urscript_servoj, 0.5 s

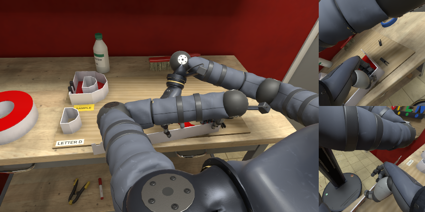R joints 68 8 -69 78 110 -94 -35, 392 64 85, -44 -20 -88, -41 91 0, 30, tips 15 16 124, 15 78 125, 6 43 74, -10 40 66, -21 39 60. L joints 69 8 -85 119 35 -99 83, 400 -89 55, 0 0 -100, -95 30 0, 0, tips 17 -42 123, 21 -54 125, 4 -50 125, -13 -45 121, -27 -49 109. Torso joints 709. Base. Camera -5 281 587, 69 -27 -67, -31 -95 6
servoj([1.1862, 0.1395, -1.1975, 1.3620, 1.9155, -1.6357, -0.6042]) # right
rq_move(175) # right
set_thumb([0.015, 0.016, 0.124]) # right
set_index([0.015, 0.078, 0.125]) # right
set_middle([0.006, 0.043, 0.074]) # right
set_ring([-0.010, 0.040, 0.066]) # right
set_little([-0.021, 0.039, 0.060]) # right
servoj([1.2016, 0.1460, -1.4751, 2.0718, 0.6065, -1.7317, 1.4460]) # left
rq_move(255) # left
set_thumb([0.017, -0.042, 0.123]) # left
set_index([0.021, -0.054, 0.125]) # left
set_middle([0.004, -0.050, 0.125]) # left
set_ring([-0.013, -0.045, 0.121]) # left
set_little([-0.027, -0.049, 0.109]) # left
set_torso([0.709])
set_base([0.000, 0.000, 0.0000])

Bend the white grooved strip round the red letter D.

servoj([1.1478, 0.1555, -1.2232, 1.3564, 1.8678, -1.5229, -0.5592]) # right
rq_move(174) # right
set_thumb([0.015, 0.016, 0.125]) # right
set_index([0.014, 0.079, 0.125]) # right
set_middle([0.006, 0.044, 0.074]) # right
servoj([1.2045, 0.1638, -1.4734, 2.0754, 0.6116, -1.7080, 1.4225]) # left
set_thumb([0.022, -0.085, 0.093]) # left
set_index([0.019, -0.025, 0.109]) # left
set_middle([0.006, -0.036, 0.116]) # left
set_ring([-0.011, -0.041, 0.118]) # left
set_base([0.000, 0.000, -0.0002])
